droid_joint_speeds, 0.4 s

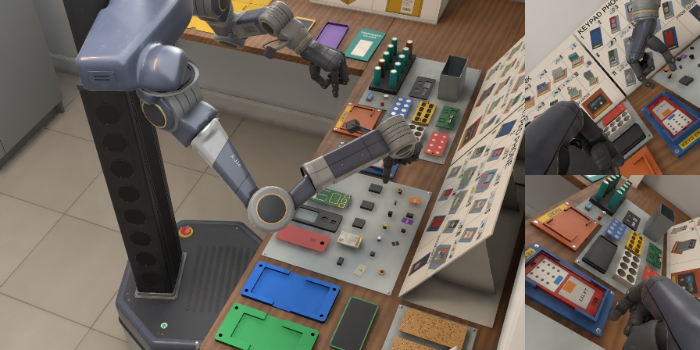R joints 31 59 -62 71 79 -78 -41, 545 -87 809, -9 4 -100, 34 94 0, 34, tips 15 11 125, 15 76 126, 6 43 74, -10 40 66, -21 39 59. L joints 77 41 -95 136 28 -68 22, 408 116 876, 29 -14 -95, -85 42 -32, 0, tips 21 -44 80, 18 -48 124, 6 -44 74, -10 -40 66, -22 -38 59. Torso joints 480. Base. Camera 439 -1351 1992, -11 72 -69, 99 10 -6

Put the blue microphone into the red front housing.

[0.11, 0.00, 0.04, -0.03, 0.00, -0.03, -0.18, 0.86, 0.000, 0.029, 0.000, 0.000, -0.019, 0.000, 0.000, 0.000, 0.000, 0.000, 0.000, 0.000, 0.000, 0.000, 0.000, 0.00, 0.00, 0.00, 0.00, 0.00, 0.00, 0.00, 1.00, 0.000, 0.000, 0.000, 0.000, 0.000, 0.000, 0.000, 0.000, 0.000, 0.000, 0.000, 0.000, 0.000, 0.000, 0.000, 0.000, 0.000, 0.000, 0.000]
